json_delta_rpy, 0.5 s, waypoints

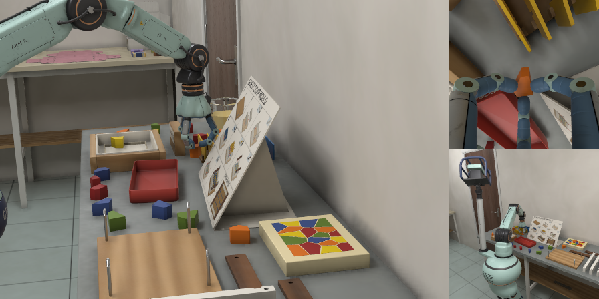R 593 259 62, 0 0 -100, 40 -91 0, 21, tips 0 -18 132, 16 9 132, -16 9 132. Base. Camera 241 -1685 586, 21 94 -26, 97 -23 -3

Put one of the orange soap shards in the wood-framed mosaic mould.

{"arm": {"position": {"x": -12.5, "y": 11.8, "z": 46.6}, "rotation": {"roll": 0.0, "pitch": 0.0, "yaw": 19.2}, "grip": 0.04, "thumb": {"thumb_x": 0.0, "thumb_y": 3.4, "thumb_z": -2.1}, "index": {"index_x": -4.2, "index_y": -3.3, "index_z": -3.0}, "middle": {"middle_x": 3.9, "middle_y": -2.1, "middle_z": -2.5}}, "base": {"forward": 0.0, "left": -0.1, "turn_left": 0.0}}
